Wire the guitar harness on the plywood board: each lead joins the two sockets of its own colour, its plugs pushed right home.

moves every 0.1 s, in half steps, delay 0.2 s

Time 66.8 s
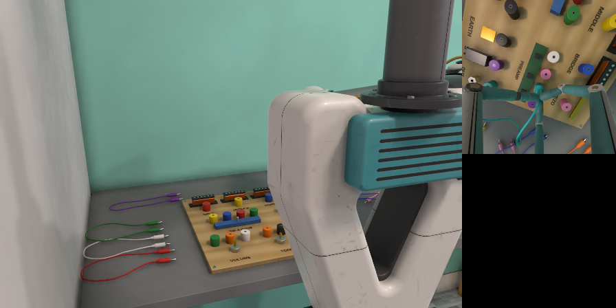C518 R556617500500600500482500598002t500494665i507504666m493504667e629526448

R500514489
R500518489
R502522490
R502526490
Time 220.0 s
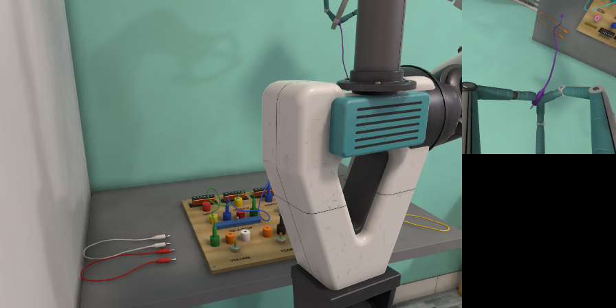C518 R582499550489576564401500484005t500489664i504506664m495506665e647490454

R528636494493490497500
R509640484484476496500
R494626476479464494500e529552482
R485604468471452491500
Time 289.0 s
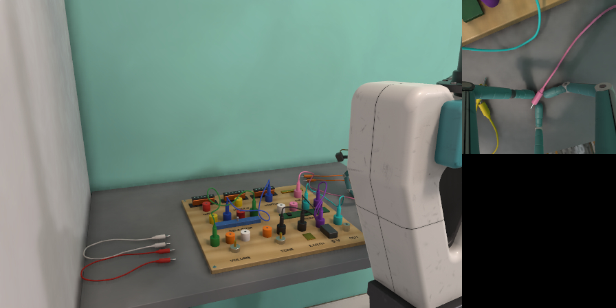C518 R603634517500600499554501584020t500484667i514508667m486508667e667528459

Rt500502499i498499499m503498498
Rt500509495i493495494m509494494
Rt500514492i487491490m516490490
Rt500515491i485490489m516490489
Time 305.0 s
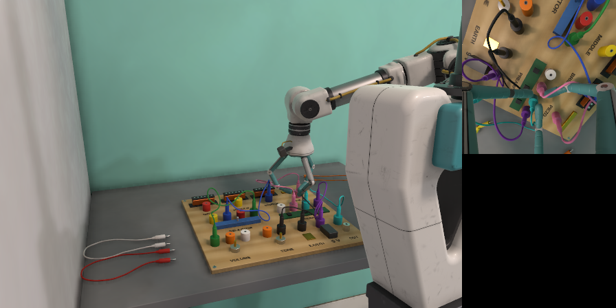C518 R547616496500600500470500595026t500480667i516510668m483510668e632516475

R391436456i500499499e407468510
R366470448i497499500e381484512
R354484445500502500500i497498500e370490508
R355492442e366498502
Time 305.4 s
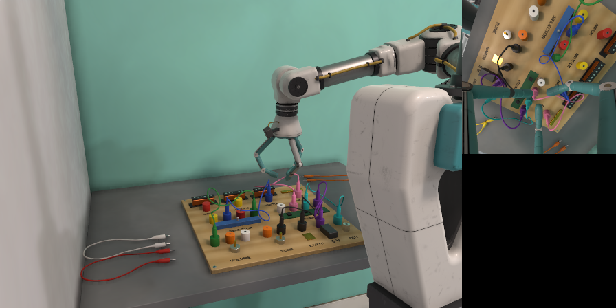C518 R538603493500600500470500595028t500481668i520511668m483509668e625509476

R355496442e364504495
R355500444500502500500e364512489
R355502444e364512480
R355504442e366516470
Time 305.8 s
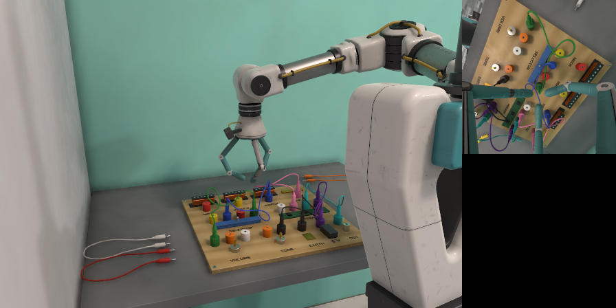C518 R510601483501600500471500596026t500481668i517509668m483509668e601508476

R355506442e363520460
R355510442501502503500e364526452
R355516442e368532442
R359526443
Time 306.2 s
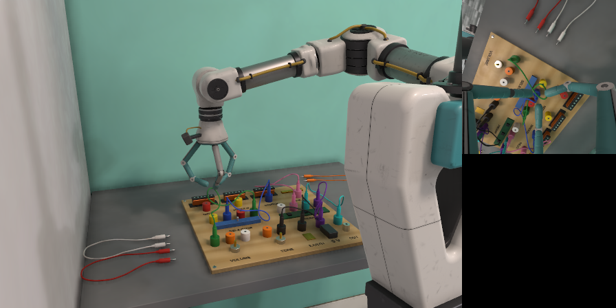C518 R485602474501600500471501596025t500481668i517509668m483509668e577510472

R368540447
R399564457
R433580473
R467574487e462552472
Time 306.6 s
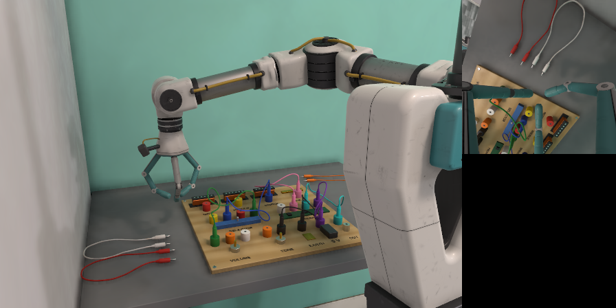C518 R464606466501600499472501596025t500481668i517509668m483509668e554516461

R490556494e484532487
R497530497
hold
R501504498
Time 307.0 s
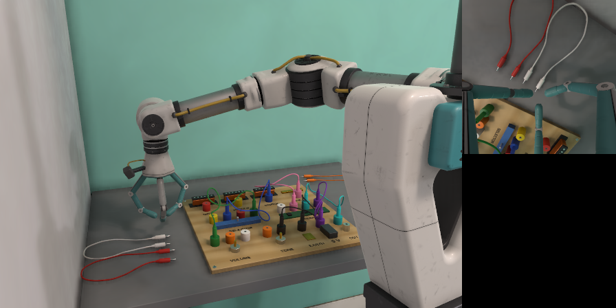C518 R455619463501600500472501596025t500481668i517509668m483509668e545525454

R501500498500502500500
hold
hold
hold
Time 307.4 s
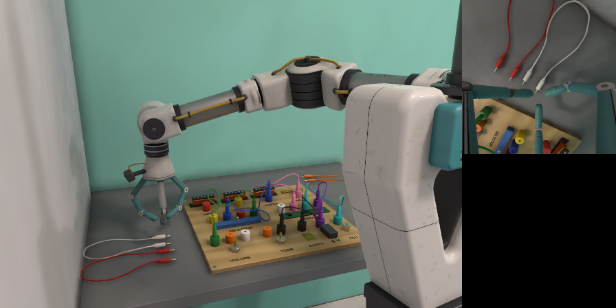C518 R455621463501600500472500596025t500481668i517509668m483509668e545526454

R498510499
R494522500
R490542498
R488552497
R491554496500502500500
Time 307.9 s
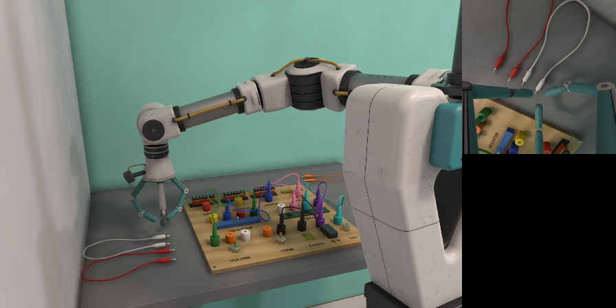C518 R455622463501600500473500596025t500481668i517509668m483509668e544527454

R494546498
R499532497
R501520496
R501510496
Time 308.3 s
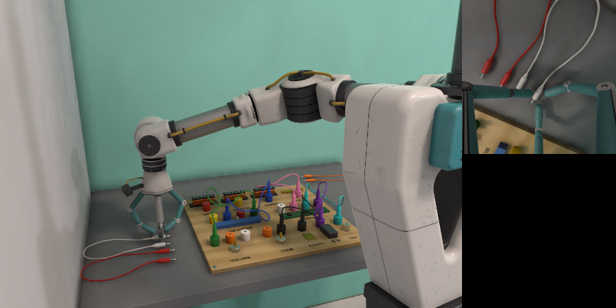C518 R453631463501600499474501596025t500481668i517509668m483509668e541534451

R501504498
hold
Ri499500499
hold
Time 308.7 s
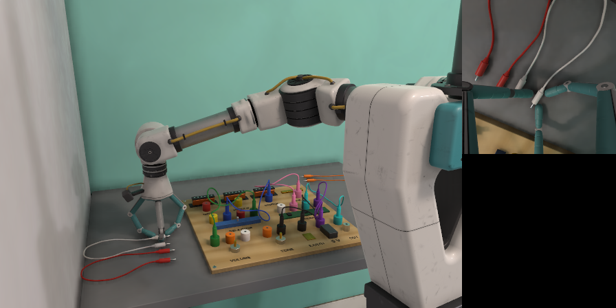C518 R453633463500600500474501596025t500481667i517509668m483509668e541536451

hold
Rt500505500i496498500m505498500
hold
Ri496498501m505498500
Ri496498500m504497500
Rt500499501i496497500m504497500
